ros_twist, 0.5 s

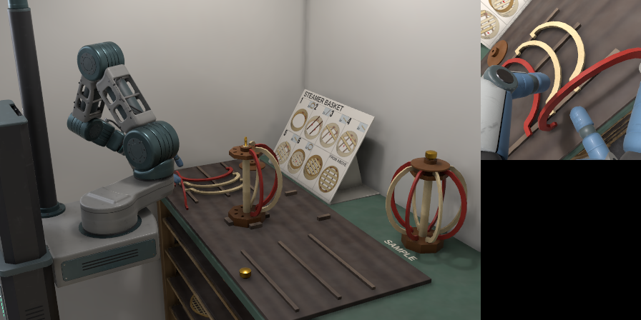R 352 282 90, 79 -21 -58, -58 5 -81, 40, tips 0 -30 158, 124 0 139, 0 30 157, -124 0 138. Base. Camera -287 -1317 753, 45 82 -35, 87 -49 -2

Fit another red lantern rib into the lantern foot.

twist: {linear: {x: 0.012, y: 0.021, z: 0.005}, angular: {x: 0.07, y: 0.72, z: -0.10}}
gripper: {position: 0.041}
thumb: {thumb_x: 0.000, thumb_y: 0.000, thumb_z: 0.000}
index: {index_x: 0.000, index_y: 0.000, index_z: 0.000}
middle: {middle_x: 0.000, middle_y: 0.000, middle_z: 0.000}
ring: {ring_x: 0.000, ring_y: 0.000, ring_z: 0.000}
cmd_vel: {linear: {x: 0.000, y: 0.000}, angular: {z: 0.000}}
